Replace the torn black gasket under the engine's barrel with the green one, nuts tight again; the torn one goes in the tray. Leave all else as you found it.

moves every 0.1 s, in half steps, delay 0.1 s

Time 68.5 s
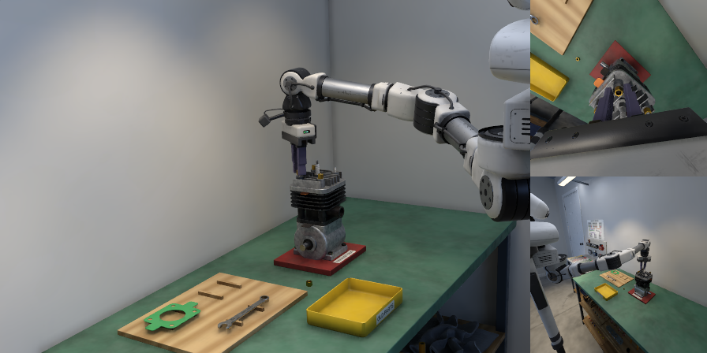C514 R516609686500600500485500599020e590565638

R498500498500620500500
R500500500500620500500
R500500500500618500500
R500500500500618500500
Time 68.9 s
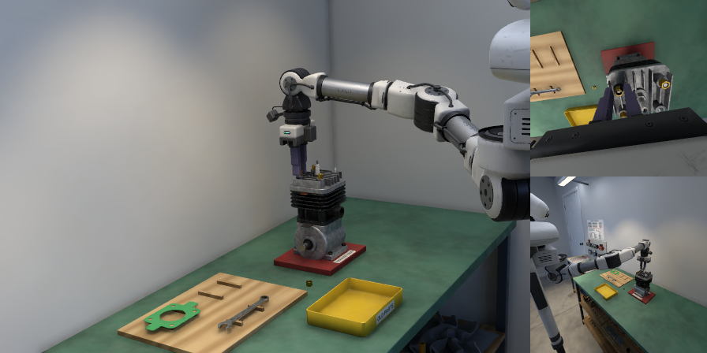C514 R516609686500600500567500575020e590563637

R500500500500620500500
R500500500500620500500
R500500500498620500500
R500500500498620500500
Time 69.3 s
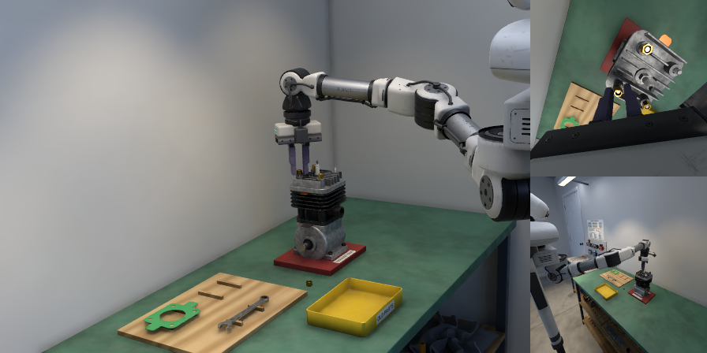C514 R516609686501600500600499497020e590561636

R500500500500620500500
R500500500500620500500
R500500500500620500500e502494498
R500500500500618500500
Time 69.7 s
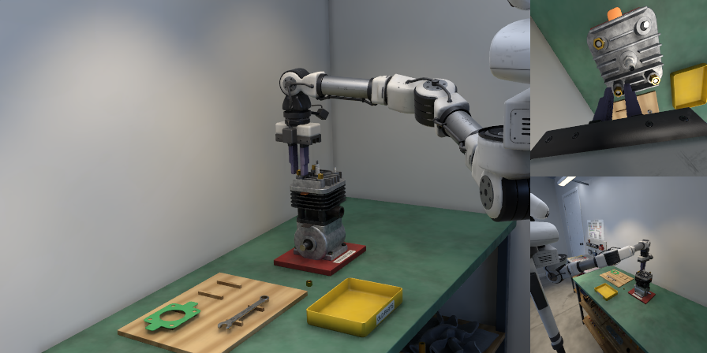C514 R516609686500600500562500421020e590559636

R500500500500610500480
R500498500500572500500
hold
hold
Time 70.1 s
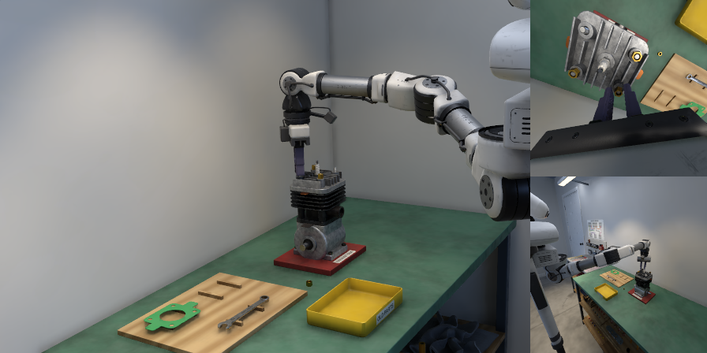C514 R516609686501600501503501400012e590558635

hold
hold
R500500500500454500500
R500500500500408500500
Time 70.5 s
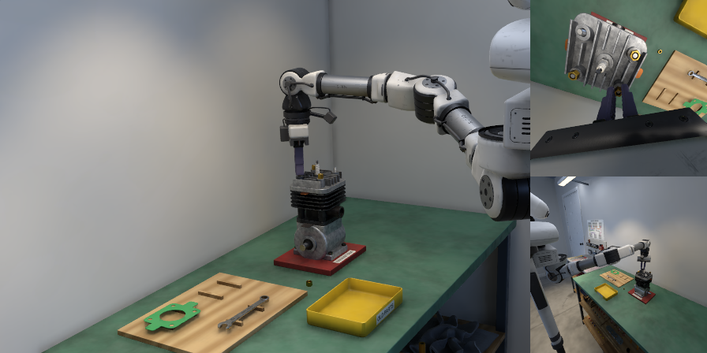C514 R516609686501600501506501400012e590558636

R500500498500388500500
R500500498500388500500
R500500498500386500500
R500500498500386500500
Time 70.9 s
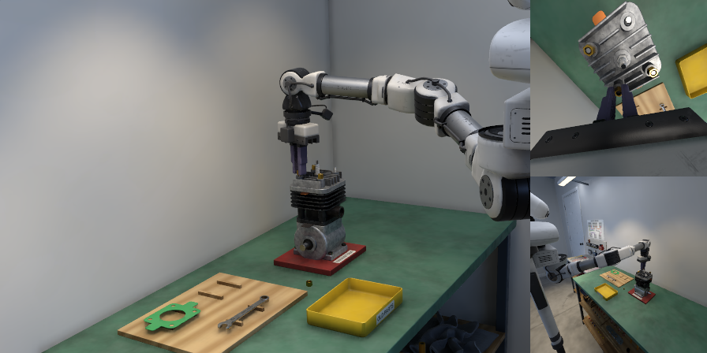C514 R516609686500600500576500435012e590561636

R500500498500386500500
R500498498500386500500
R500498498500386500500
R500498498500386500500
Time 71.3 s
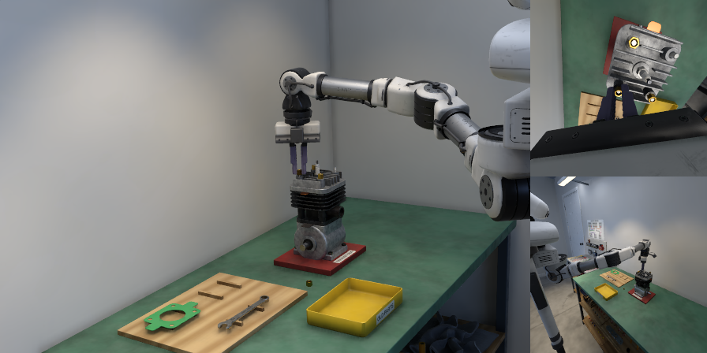C514 R516609686500600500599500512012e590563637

R502498498502386500500
R502498498502386500500
R502498498500386500500
R502498498500386500500
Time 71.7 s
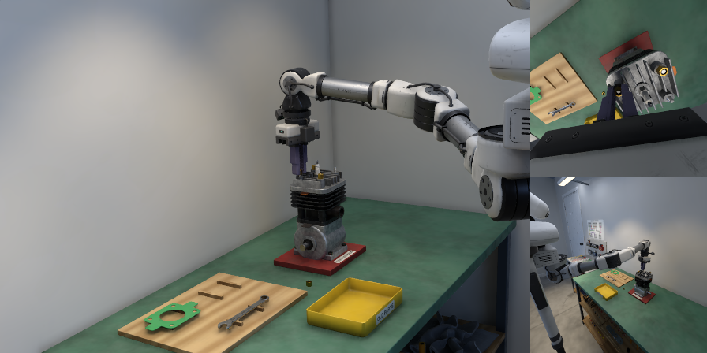C514 R516609686500600500558500582012e590564637

R502498498500386500500
R502498498500386500500
R502496500500386500500
R502496500502388500500
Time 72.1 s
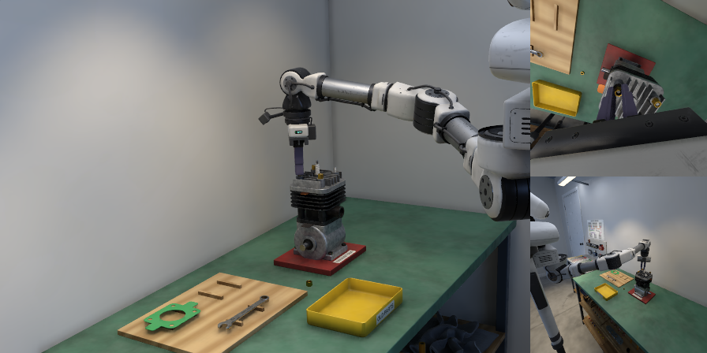C514 R516609686500600500478500598012e590566638

R502496500502388500500
R502496500502386500500
R502496500502386500500
R502496500502386500500
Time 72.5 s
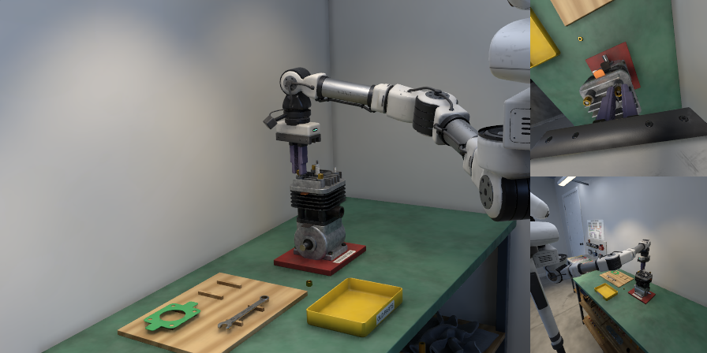C514 R516609686500600500413500550012e590567638

R500496500502386500500
R500496500502394500500
R500496500500432500500
hold
